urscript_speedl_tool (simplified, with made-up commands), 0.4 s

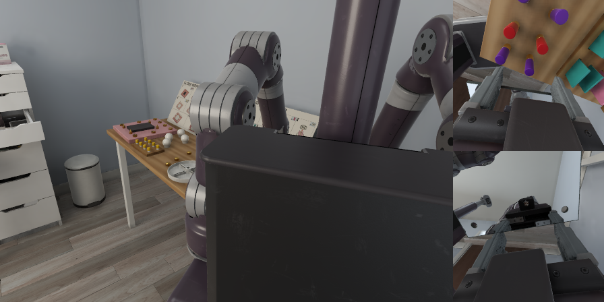R 338 479 616, -6 100 4, 59 0 81, 80. L 156 476 753, 7 100 -5, 59 0 81, 80. Base. Camera 600, 0 40 92, 100 -1 0

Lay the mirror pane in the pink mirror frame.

right: speedl(in_tool([0.000, 0.000, 0.000, 0.00, 0.00, 0.00]), a=5)
right: rq_move(38)
left: speedl(in_tool([0.000, 0.000, 0.000, 0.00, 0.00, 0.00]), a=5)
left: rq_move(38)
set_base([0.000, 0.039, 0.070])
